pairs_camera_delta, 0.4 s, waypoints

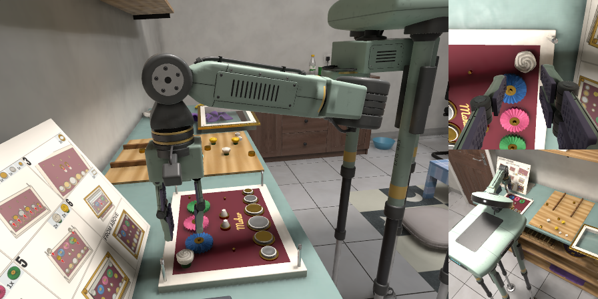R -70 127 498, 5 94 35, -99 8 -7, 38. Base. Camera 383, -5 -94 -35

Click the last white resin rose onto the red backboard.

position x=+19 y=-70 z=+125 rotation rx=+0.0 ry=+0.0 rz=-0.2 | base forward=+0 left=+0 turn_left=+0.0
